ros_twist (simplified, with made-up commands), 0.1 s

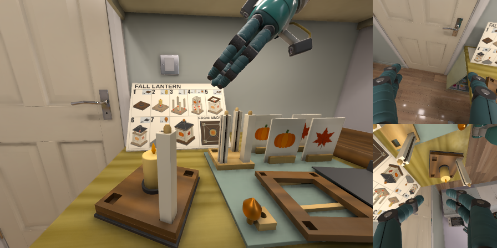R 456 -64 242, 10 63 -77, -99 16 1, 44, tips 0 -31 145, 12 30 146, -12 30 147. L 318 472 316, 75 15 -64, 21 -98 1, 126, tips 0 75 145, 12 -74 147, -12 -74 147. Base. Head 0 14. Camera 201 0 213, 97 0 -24, 0 -100 0

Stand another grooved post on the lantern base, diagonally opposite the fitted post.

right_twist: {linear: {x: 0.208, y: -0.170, z: 0.002}, angular: {x: -0.03, y: 0.05, z: 0.23}}
right_gripper: {position: 0.044}
right_thumb: {thumb_x: 0.000, thumb_y: 0.000, thumb_z: 0.000}
right_index: {index_x: 0.000, index_y: 0.000, index_z: 0.000}
right_middle: {middle_x: 0.000, middle_y: 0.000, middle_z: 0.000}
left_twist: {linear: {x: 0.000, y: 0.000, z: 0.000}, angular: {x: 0.00, y: 0.00, z: 0.00}}
left_gripper: {position: 0.126}
left_thumb: {thumb_x: 0.000, thumb_y: 0.000, thumb_z: 0.000}
left_index: {index_x: 0.000, index_y: 0.000, index_z: 0.000}
left_middle: {middle_x: 0.000, middle_y: 0.000, middle_z: 0.000}
cmd_vel: {linear: {x: 0.000, y: 0.000}, angular: {z: 0.00}}
head: {pan: 0.00, tilt: 0.00}
